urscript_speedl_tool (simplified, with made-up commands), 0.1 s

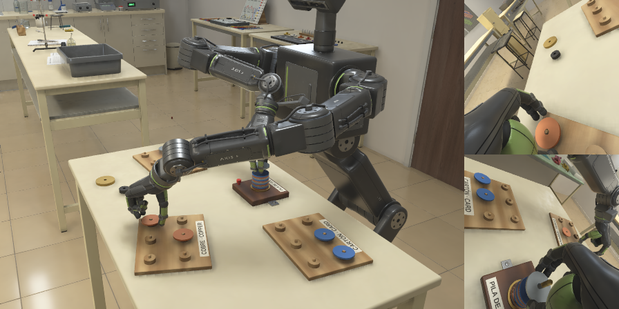R 84 514 1141, -1 100 -3, -39 -3 -92, 41, tips 15 18 124, 24 74 125, 6 74 125, -10 41 60, -22 41 54. L -198 572 956, -2 100 4, 84 4 -54, 53, tips 15 -13 124, 24 -80 125, 6 -81 125, -10 -40 66, -21 -39 59. Base. Camera 605, 0 39 92, 100 0 0

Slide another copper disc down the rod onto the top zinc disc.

right: speedl(in_tool([-0.002, 0.001, 0.054, 0.00, 0.00, 0.00]), a=5)
right: rq_move(186)
right: set_thumb([0.000, 0.000, 0.000])
right: set_index([0.000, 0.000, 0.000])
right: set_middle([0.000, 0.000, 0.000])
right: set_ring([0.000, 0.000, 0.000])
right: set_little([0.000, 0.000, 0.000])
left: speedl(in_tool([0.004, 0.006, 0.012, 0.00, 0.00, 0.00]), a=5)
left: rq_move(140)
left: set_thumb([0.000, 0.000, 0.000])
left: set_index([0.000, 0.009, 0.000])
left: set_middle([0.000, 0.011, 0.000])
left: set_ring([0.000, 0.000, 0.000])
left: set_little([0.000, 0.000, 0.000])
set_base([0.000, 0.000, 0.00])
